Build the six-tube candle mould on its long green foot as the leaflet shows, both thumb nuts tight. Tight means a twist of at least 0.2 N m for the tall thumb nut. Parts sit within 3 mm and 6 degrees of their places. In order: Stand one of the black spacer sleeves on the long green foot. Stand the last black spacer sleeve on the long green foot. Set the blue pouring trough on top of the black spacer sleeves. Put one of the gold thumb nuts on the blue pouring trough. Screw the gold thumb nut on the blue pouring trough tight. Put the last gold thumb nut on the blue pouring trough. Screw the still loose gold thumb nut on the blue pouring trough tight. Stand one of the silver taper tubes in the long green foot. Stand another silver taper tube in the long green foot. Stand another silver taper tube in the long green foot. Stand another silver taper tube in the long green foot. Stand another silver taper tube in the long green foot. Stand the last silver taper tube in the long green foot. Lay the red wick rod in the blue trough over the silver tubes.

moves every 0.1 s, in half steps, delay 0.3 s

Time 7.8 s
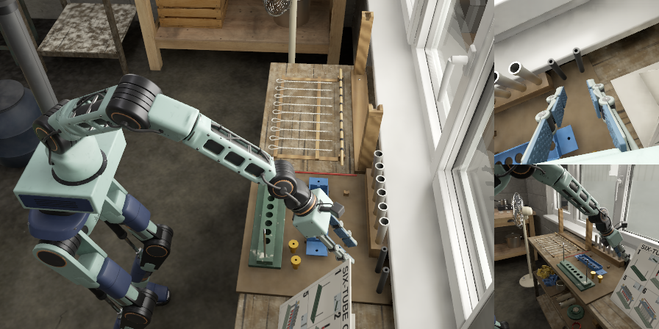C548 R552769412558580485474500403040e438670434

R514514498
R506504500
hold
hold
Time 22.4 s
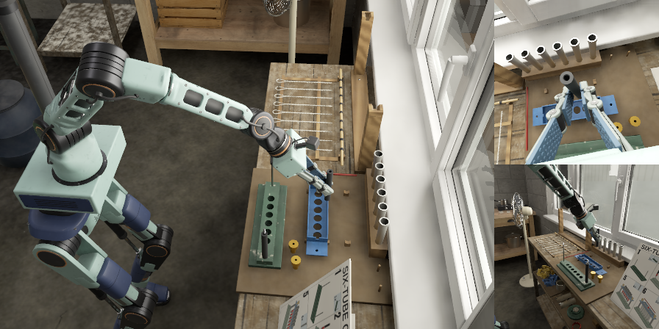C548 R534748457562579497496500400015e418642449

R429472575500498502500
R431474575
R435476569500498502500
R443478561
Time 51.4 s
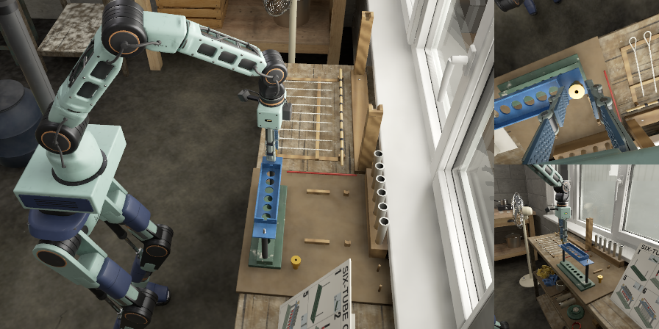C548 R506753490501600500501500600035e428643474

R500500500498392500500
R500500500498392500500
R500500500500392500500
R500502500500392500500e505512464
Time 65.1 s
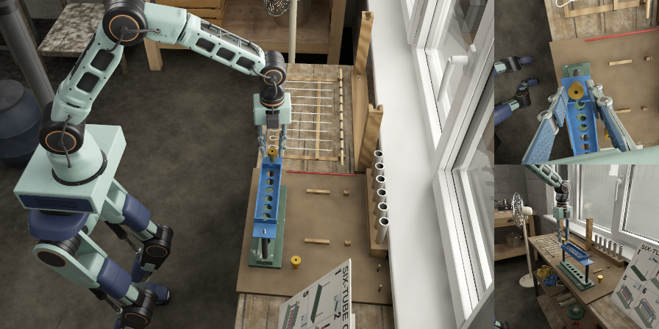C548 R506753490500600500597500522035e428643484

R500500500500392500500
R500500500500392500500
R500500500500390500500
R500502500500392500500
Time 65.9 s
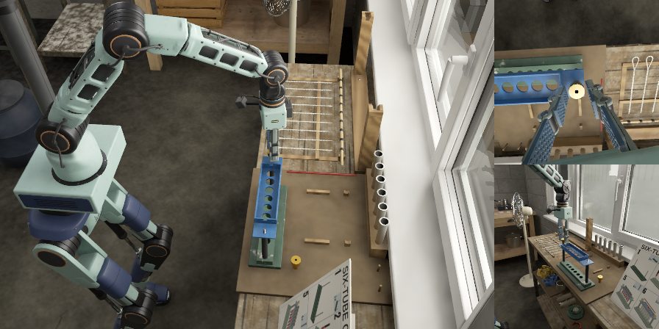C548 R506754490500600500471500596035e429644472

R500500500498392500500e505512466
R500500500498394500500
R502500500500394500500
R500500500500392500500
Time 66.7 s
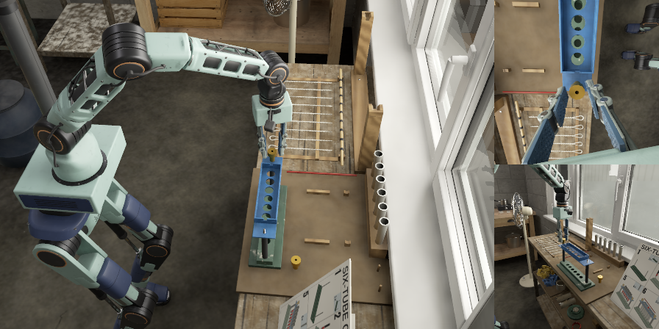C548 R506754490501600500407500464035e431648459

R500502500498392500500
R500500500500416500500
R498500500500462500500
hold
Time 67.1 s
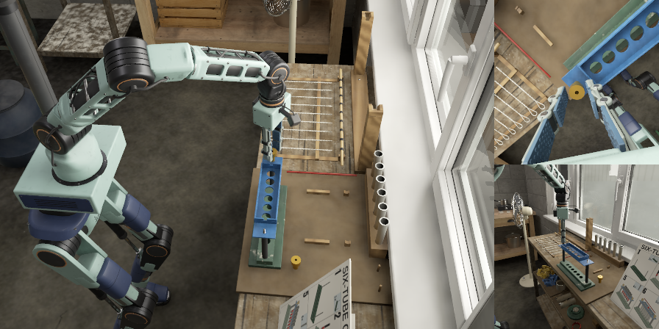C548 R506754490500600500463500407035e433652453

R500500500500500500500
hold
hold
R500500500500500500478
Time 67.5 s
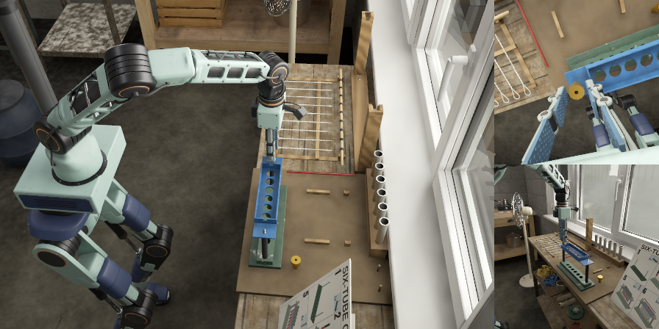C548 R506753490500600500480500402035e433652452

hold
hold
hold
hold
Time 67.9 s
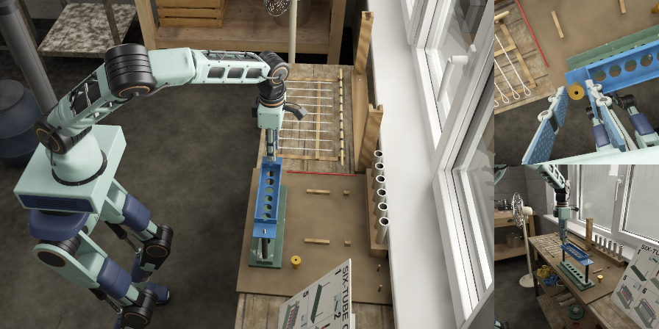C548 R506754490500600500480500402027e433653452

hold
R500500500500526500500
R500500500500568500500
R500500500500598500500
R500500500500608500500e494484526
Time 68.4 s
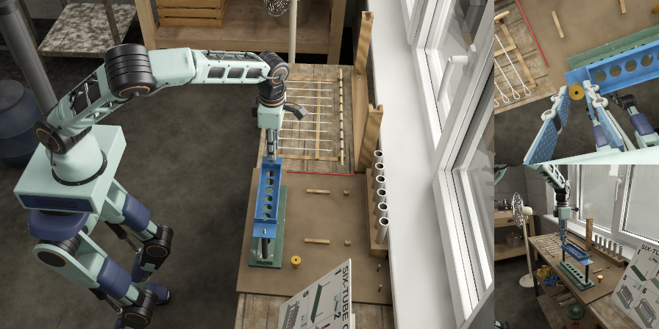C548 R506754490500600500478500403026e433652452

R500500500500606500500
R500500500500608500500
R500500500500608500500
R500500500500608500500
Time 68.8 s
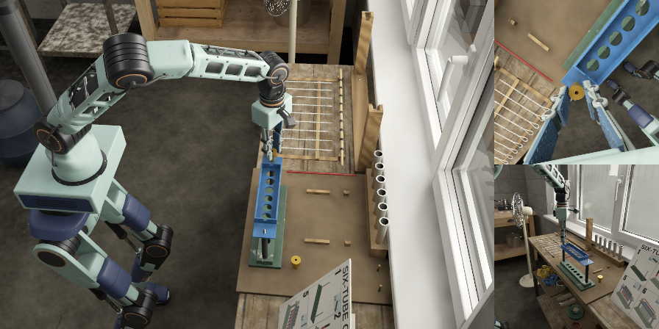C548 R506754490500600500418500442026e431649458

R502500500500608500500
R502500500500608500500
R502500500500608500500
R502500500500606500500
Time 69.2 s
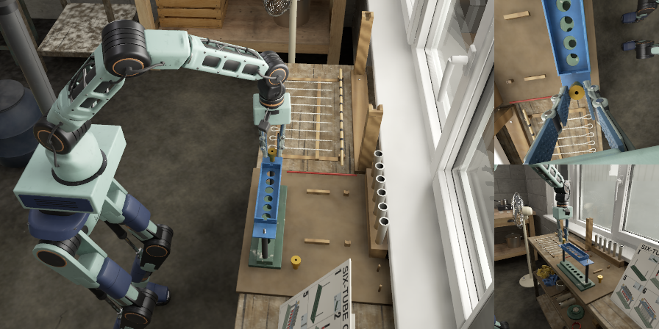C548 R506754490500600500402500520026e430646465

R502500500500610500500
R502500500500610500500
R502500500500608500500
R502500500502608500500
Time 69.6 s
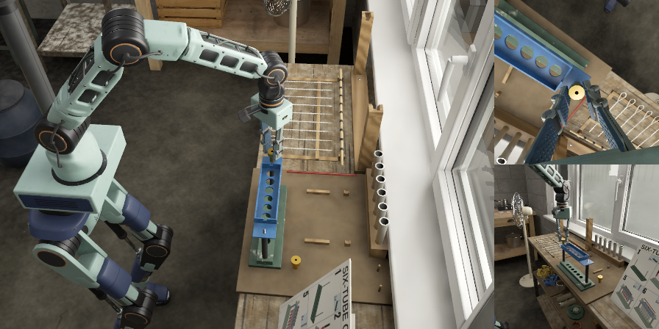C548 R505754490500600500448500586026e429644472

R502500500502606500500e498498518
R502500498500608500500
R502500498500608500500
R502500498500608500500
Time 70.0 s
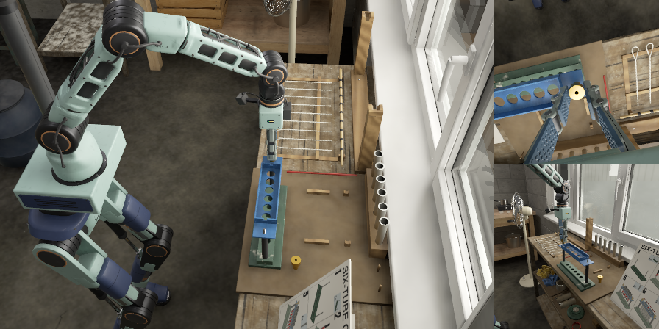C548 R505754490500600500528500596026e428643477

R502500498500608500500
R502500498500606500500
R502500498498608500500
R502500498498608500500
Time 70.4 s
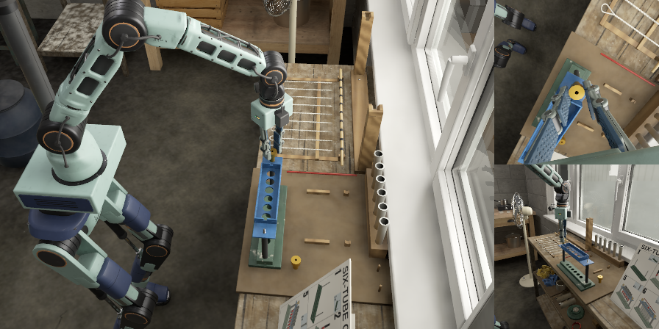C548 R505754490500600500589500545026e428643483

R502500498500610500500
R502500498500608500500
R502500498500608500500
R502500498500608500500
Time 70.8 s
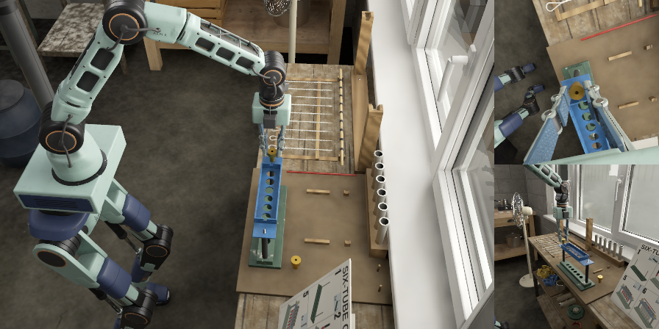C548 R506754490500600500594500465026e427643489

R502500498500584500515
R502500498500538500509
hold
R498502500500500502500
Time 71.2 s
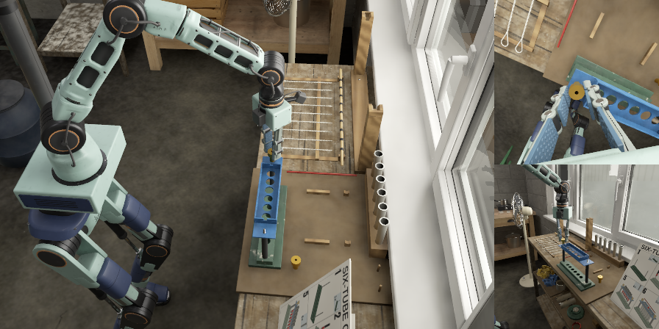C548 R506754490501600500540500408026e427643494

R498500500500478502500
R500500500500436500500e502496478
R500500500500408498500
R500500500498400498500
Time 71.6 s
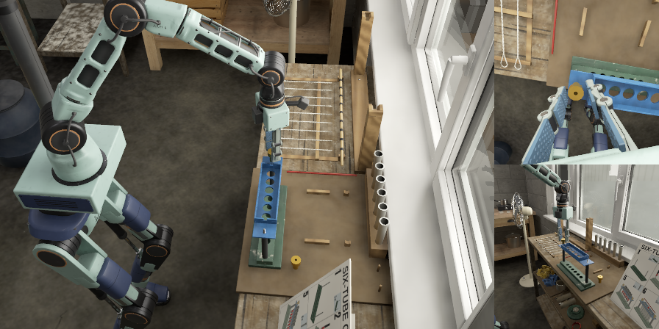C548 R506754490500600500533500406036e427644494

R500500500498400500500
R500500500500400500500
R500500500500400500500
R498500500500400500500
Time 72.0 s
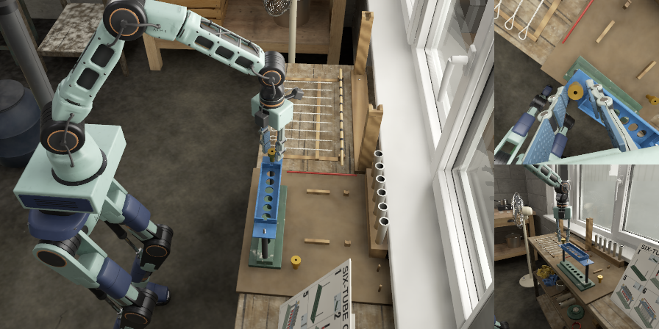C548 R506754490501600499585499447035e427643489

R500500502500400500500
R500500500500400500500
R500500500500402500500
R500500500500400500500
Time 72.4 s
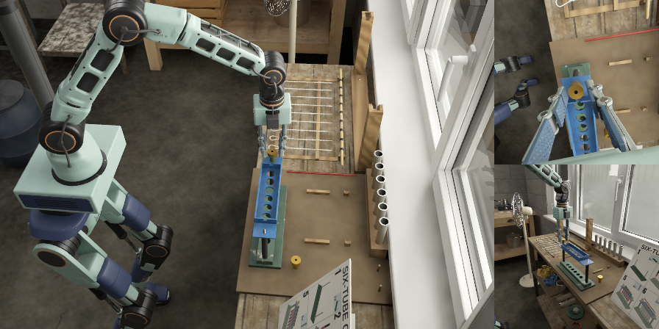C548 R506754490500600500598500520035e428643483

R500500500500398500500e503502470
R500500500500400500500
R500500500500402500500
R500502500500402500500
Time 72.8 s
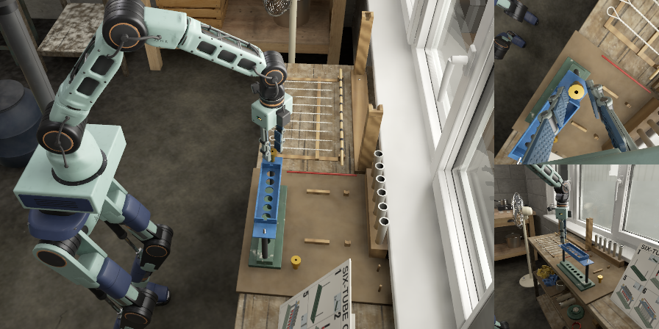C548 R506754490500600500557500582035e428643478

R500502500500400500500
R498500500500398500500
R500498500500402498500
R500500500498402498500
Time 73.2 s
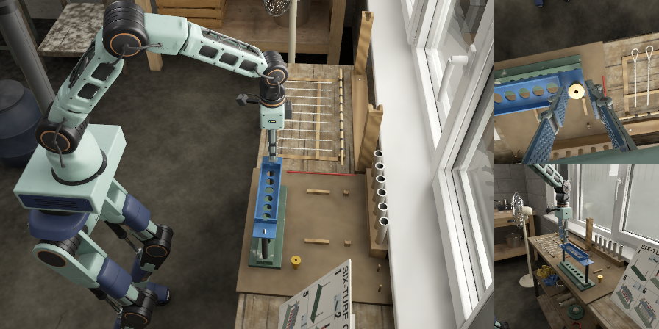C548 R506754490500600500474500597036e429644472

R500500500498400500500
R500500500500400500500e505512466
R500500498500424500500
R500500498500464500500
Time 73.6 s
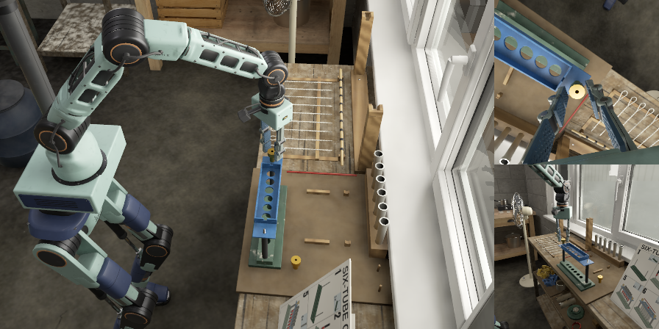C548 R506754490501600499420501560036e430645467

hold
R500502502500500500500
hold
R500500500500500500478
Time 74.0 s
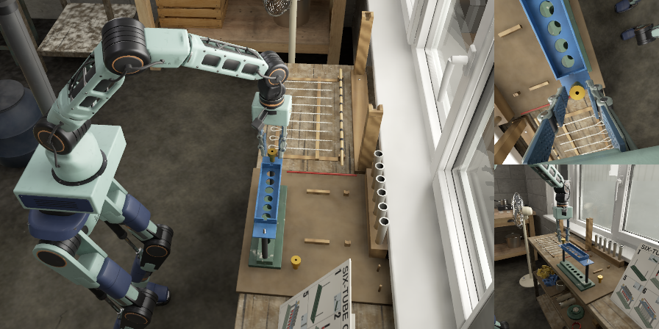C548 R506754490501600500402501520036e430646464

hold
hold
hold
hold
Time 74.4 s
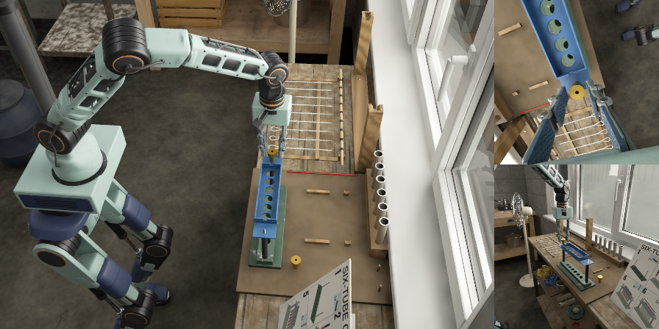C548 R506754490501600500402501520030e430646464

hold
R502500500500524500500
R502500500500564500500
R502500500500590500500
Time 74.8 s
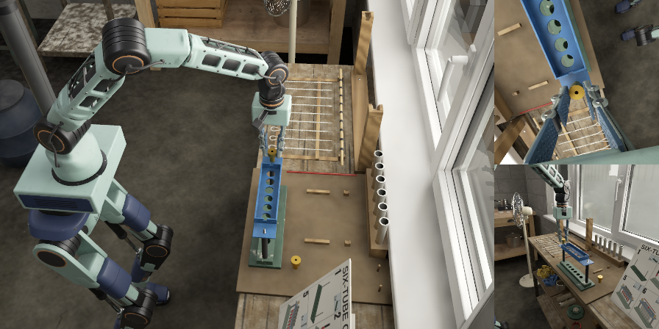C548 R506754490500600500402500520026e430646464

R502500500500600500500
R502500500500602500500
R502500500500600500500
R502500500500600500500
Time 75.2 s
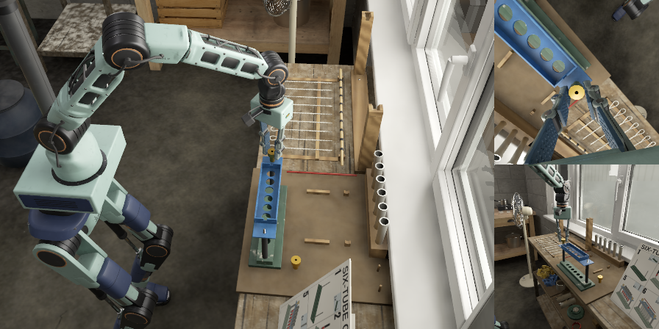C548 R506754490500600500430500572026e430645469

R502500500500600500500
R502500500500598500500
R502500498500600498500
R502500498500602498500
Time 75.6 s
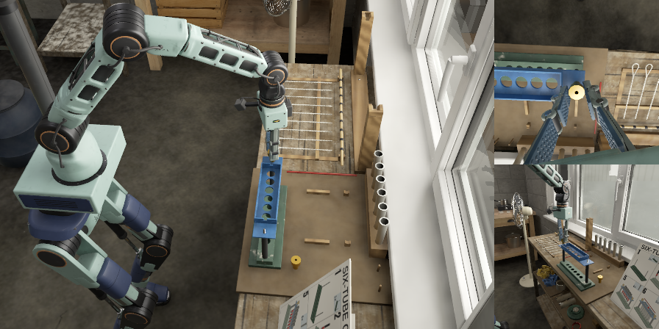C548 R506754490500600500508500600026e429644475

R502500498500600500500
R502500500502600500500
R502500500500600500500
R502500500500600500500
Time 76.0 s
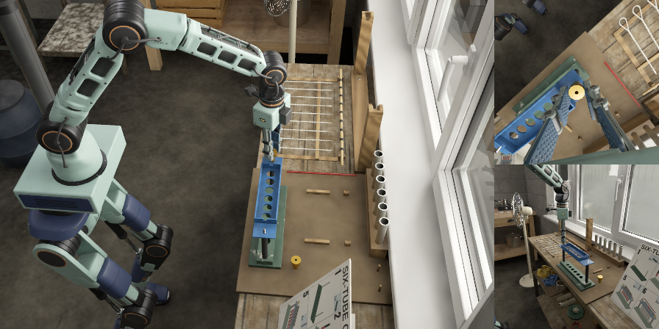C548 R506754490500600500568500573026e428643480

R502500498500598498500e496498516
R502500498500598500500
R502500498500600500500
R502500500498586500500
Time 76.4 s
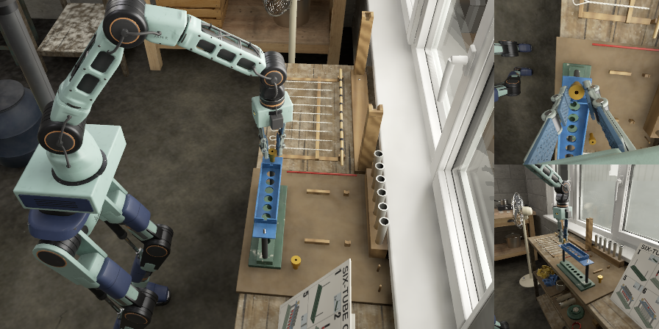C548 R506754490500600500600500506026e428643485

R502500500498562500500
R502500500500540500500
R502500498500524498500
R502500498500516498500
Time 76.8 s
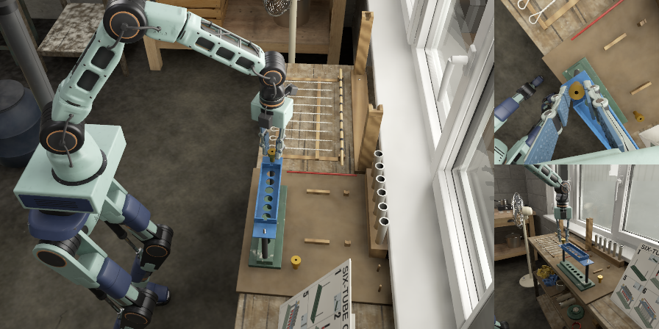C548 R506754490500600500584500446027e427643489

R502500498500514500500
R502500498500512500500
R502500498500512500500
R502500498500512500500
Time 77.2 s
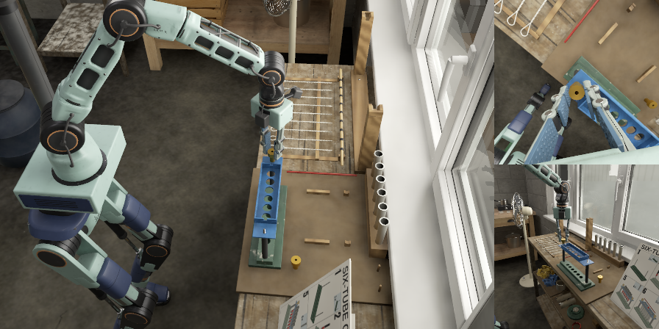C548 R506754490500600500575500434026e427643490

R502500498500514500500
R502500498500514498500
R502500498498514498500
R502500498498514500500
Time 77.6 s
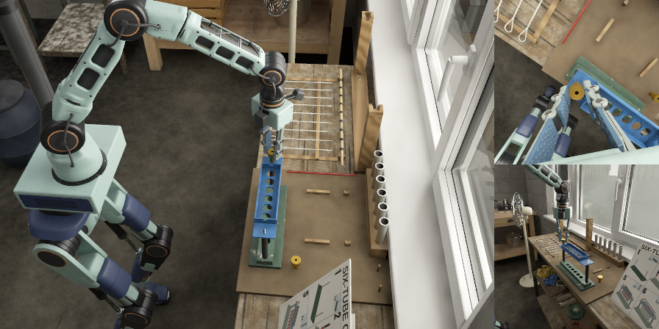C548 R506754490500600500568500427026e427643491

R502500498500512500500
R502500498500512500500
R500500500500500500500
hold
